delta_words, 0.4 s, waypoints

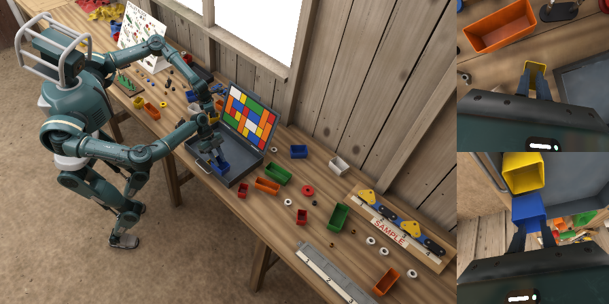R -29 1171 916, 43 78 -46, 74 0 68, 29. L -67 1231 1274, 29 96 5, 18 -1 -98, 13. Base. Camera 1274, 1 77 64, 100 -1 0

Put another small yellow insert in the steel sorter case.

R left 1 up 13 away 1 tipaway 0 open 3 L right 0 open 3 B500500500
